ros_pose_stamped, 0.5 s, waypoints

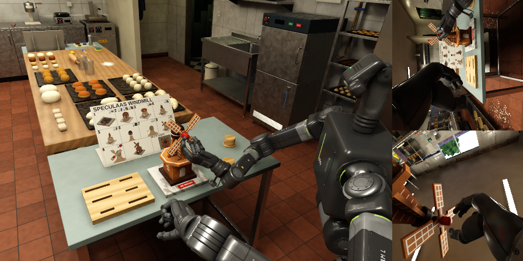R 559 -63 258, 57 -64 51, 65 73 19, 34, tips 15 22 125, 24 72 126, 6 71 126, -10 40 64, -21 38 58. L 517 361 235, 73 -3 -68, -5 99 -9, 23, tips 15 -28 124, 24 -65 125, 6 -66 126, -10 -40 66, -21 -39 59. Base. Camera 336 836 812, 19 -86 -48, -97 -24 4
right_pose: {position: {x: 0.5586, y: -0.0635, z: 0.2577}, orientation: {x: 0.250, y: 0.427, z: -0.265, w: 0.828}}
right_gripper: {position: 0.0345}
right_thumb: {thumb_x: 0.0152, thumb_y: 0.0221, thumb_z: 0.1247}
right_index: {index_x: 0.0242, index_y: 0.0718, index_z: 0.1259}
right_middle: {middle_x: 0.0059, middle_y: 0.0713, middle_z: 0.1257}
right_ring: {ring_x: -0.0099, ring_y: 0.0400, ring_z: 0.0637}
right_little: {little_x: -0.0212, little_y: 0.0385, little_z: 0.0585}
left_pose: {position: {x: 0.5167, y: 0.3611, z: 0.2346}, orientation: {x: -0.040, y: 0.916, z: -0.032, w: 0.397}}
left_gripper: {position: 0.0227}
left_thumb: {thumb_x: 0.0153, thumb_y: -0.0279, thumb_z: 0.1244}
left_index: {index_x: 0.0236, index_y: -0.0654, index_z: 0.1252}
left_middle: {middle_x: 0.0059, middle_y: -0.0658, middle_z: 0.1257}
left_ring: {ring_x: -0.0102, ring_y: -0.0402, ring_z: 0.0661}
left_little: {little_x: -0.0211, little_y: -0.0394, little_z: 0.0594}
base: {forward: 0.0000, left: 0.0000, turn_left: 0.000}

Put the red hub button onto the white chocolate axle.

right_pose: {position: {x: 0.4991, y: -0.1284, z: 0.2655}, orientation: {x: 0.250, y: 0.427, z: -0.265, w: 0.828}}
right_gripper: {position: 0.0348}
right_thumb: {thumb_x: 0.0154, thumb_y: 0.0221, thumb_z: 0.1248}
right_index: {index_x: 0.0241, index_y: 0.0719, index_z: 0.1259}
right_middle: {middle_x: 0.0059, middle_y: 0.0714, middle_z: 0.1256}
right_ring: {ring_x: -0.0099, ring_y: 0.0400, ring_z: 0.0657}
right_little: {little_x: -0.0209, little_y: 0.0386, little_z: 0.0589}
left_pose: {position: {x: 0.5160, y: 0.3605, z: 0.2351}, orientation: {x: -0.040, y: 0.916, z: -0.031, w: 0.397}}
left_thumb: {thumb_x: 0.0152, thumb_y: -0.0280, thumb_z: 0.1244}
left_middle: {middle_x: 0.0058, middle_y: -0.0659, middle_z: 0.1257}
left_ring: {ring_x: -0.0103, ring_y: -0.0400, ring_z: 0.0660}
left_little: {little_x: -0.0215, little_y: -0.0395, little_z: 0.0587}
base: {forward: -0.0001, left: 0.0000, turn_left: 0.000}
